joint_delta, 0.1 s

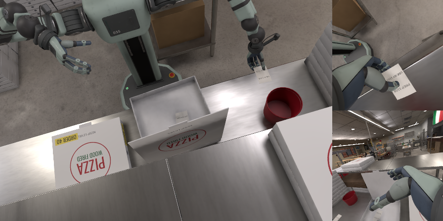R joints 145 56 91 109 51 -15 18, 451 -95 1411, 15 89 -44, 99 -12 10, 81, tips 13 -10 103, 18 89 104, 3 90 105, -11 90 102. L joints 149 48 -23 94 20 -23 135, 421 570 935, 70 21 -68, 67 15 73, 34, tips 13 -14 104, 18 -60 105, 3 -61 105, -11 -66 102. Torso joints 759. Camera 985 106 2057, -40 -2 -92, 25 96 -13

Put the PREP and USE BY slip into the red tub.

L500500500500500500500492t500496500i500505500m500505500r500506500
